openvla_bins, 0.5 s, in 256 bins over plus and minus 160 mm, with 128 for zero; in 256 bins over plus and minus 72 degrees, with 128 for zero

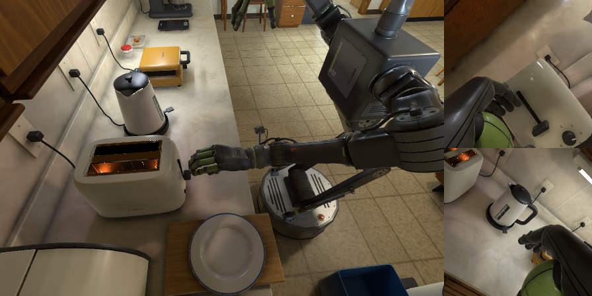R 100 -378 661, 0 64 77, -99 8 -7, 96, tips 15 -12 123, 21 106 124, 4 106 125, -13 107 122, -28 104 102. L -57 57 622, -74 49 46, 66 41 62, 58, tips 15 -11 124, 21 -83 125, 4 -84 125, -12 -84 121, -27 -87 109. Camera 636, 1 -64 -77

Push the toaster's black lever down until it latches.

129 128 128 128 128 128 255 128 128 128 128 128 128 128 128 128 128 128 128 128 128 128 177 116 76 128 134 136 255 128 147 127 128 109 127 128 109 128 128 109 128 127 113 123
